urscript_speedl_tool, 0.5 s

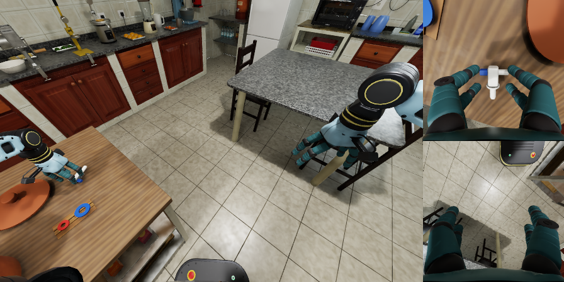R 316 359 259, 0 100 0, -100 0 5, 112, tips 19 -66 131, 19 66 131, -19 66 131, -19 -66 131. L -583 567 312, 1 100 -1, -99 1 16, 45, tips 19 31 131, 19 -31 131, -19 -31 131, -19 31 131. Base. Camera 612, 0 74 67, 100 0 0

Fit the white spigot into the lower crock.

speedl(in_tool([0.000, 0.000, 0.000, 0.00, 0.00, 0.00]), a=5) # right
rq_move(0) # right
set_thumb([0.000, 0.000, 0.000]) # right
set_index([0.000, 0.000, 0.000]) # right
set_middle([0.000, 0.000, 0.000]) # right
set_ring([0.000, 0.000, 0.000]) # right
speedl(in_tool([0.000, 0.000, 0.025, -0.01, 0.00, 0.00]), a=5) # left
rq_move(151) # left
set_thumb([0.000, 0.000, 0.000]) # left
set_index([0.000, 0.000, 0.000]) # left
set_middle([0.000, 0.000, 0.000]) # left
set_ring([0.000, 0.000, 0.000]) # left
set_base([0.000, 0.000, 0.000])
